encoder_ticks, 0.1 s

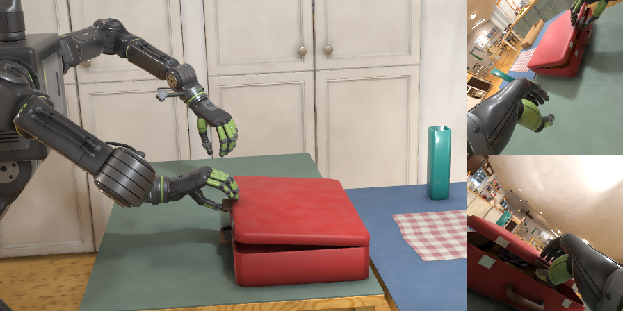R joints 62 30 -115 116 -36 -98 111, 478 -79 120, 78 0 -63, 63 0 78, 23, tips 15 28 125, 21 66 125, 4 65 125, -12 67 122, -27 69 109. L joints 104 71 -123 115 78 -30 6, 457 256 145, 8 -1 -100, -75 66 -6, 30, tips 15 -24 124, 21 -69 125, 4 -70 125, -12 -70 122, -28 -72 109. Torso joints 419. Base. Camera 456 -1635 672, 2 96 -28, 100 -4 -5
2756,2391,742,3367,1637,933,3312,23,15,28,125,21,66,125,4,65,125,-12,67,122,-27,69,109,3227,2853,653,3358,2939,1707,2121,30,15,-24,124,21,-69,125,4,-70,125,-12,-70,122,-28,-72,109,419,0,0,2048

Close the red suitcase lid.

2753,2391,742,3364,1636,934,3314,22,14,29,125,21,66,125,4,65,125,-12,67,121,-27,69,109,3227,2853,653,3358,2938,1707,2122,30,15,-24,124,21,-70,125,4,-70,126,-12,-70,121,-27,-72,109,419,0,0,2048
